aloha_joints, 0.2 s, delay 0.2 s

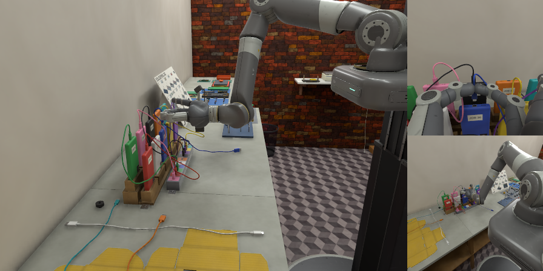R joints 44 72 28 115 9 -98 99, 725 -157 1017, 98 -17 -3, -17 -98 -8, 0, tips 0 -13 158, 30 126 155, 0 7 161, -30 126 155. Torso joints 909. Base. Camera 583 951 1338, 0 -94 -34, -100 1 -1
[0.761, 1.258, 0.481, 1.999, 0.152, -1.716, 1.729, 0.00, 0.000, -0.013, 0.158, 0.030, 0.126, 0.155, 0.000, 0.007, 0.161, -0.030, 0.126, 0.155, 0.909, 0.000, 0.000, 0.000]

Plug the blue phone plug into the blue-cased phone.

[0.766, 1.285, 0.479, 1.981, 0.132, -1.730, 1.744, 0.00, 0.000, -0.006, 0.154, 0.030, 0.126, 0.155, 0.000, -0.004, 0.154, -0.030, 0.126, 0.155, 0.909, 0.000, 0.000, 0.000]
